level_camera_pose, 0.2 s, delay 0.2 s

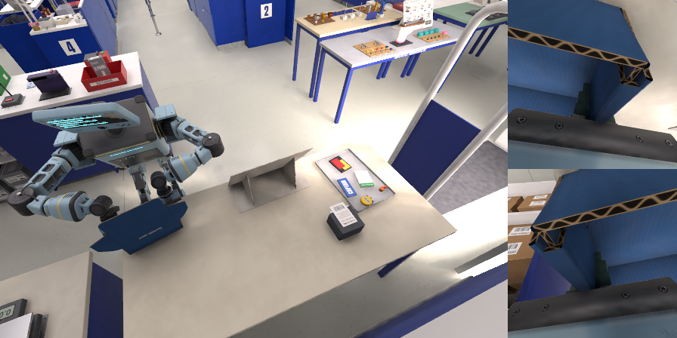R -664 1037 460, 22 90 -37, 86 0 51, 9. L -445 1037 592, 22 90 -37, 86 0 51, 9. Base. Camera 1065, -4 76 65, 100 5 0
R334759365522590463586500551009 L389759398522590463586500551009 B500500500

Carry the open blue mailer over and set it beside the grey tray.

R333751365522590462586501552007 L388750398521590462586501550007
